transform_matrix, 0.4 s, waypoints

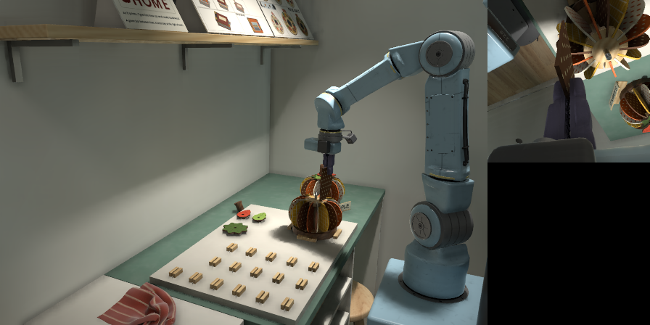R 374 -87 238, 0 1 -100, 97 -26 0, 2. Base. Camera 47 1084 581, 45 -86 -26, -89 -46 0
matrix: 0.258 0.966 0.001 0.374 0.966 -0.258 0.007 -0.087 0.007 -0.001 -1.000 0.238; gripper: 0.002
base: 0.000 0.000 0.000

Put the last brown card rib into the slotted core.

matrix: 0.370 0.929 -0.001 0.388 0.929 -0.370 0.007 -0.206 0.006 -0.004 -1.000 0.232; gripper: 0.000
